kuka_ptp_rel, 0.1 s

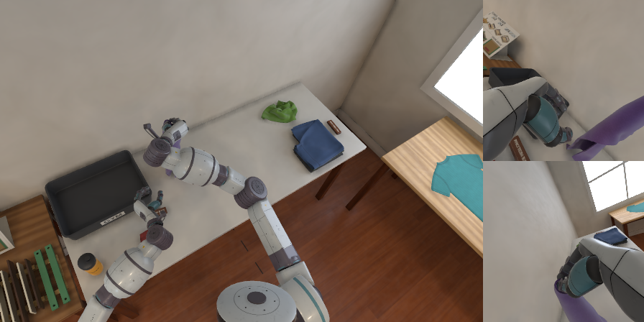R joints 133 10 -59 67 8 -114 134, 996 -110 482, 84 -10 -53, -11 -99 0, 0, tips 22 47 153, 30 64 155, 6 58 154. L joints 117 49 -71 122 24 -73 146, 835 85 270, 66 -65 -38, -70 -71 -1, 40, tips 22 -28 153, 30 -89 154, 6 -89 155. Torso joints 273. Base. Camera 141 183 1546, 41 -36 -84, -55 -83 8

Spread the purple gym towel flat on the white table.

R: PTP_REL {A1 0.06, A2 -0.16, A3 -0.05, A4 -0.30, A5 -0.10, A6 -0.04, A7 0.09}
R: GRIP(0.3)
L: GRIP(39.9)
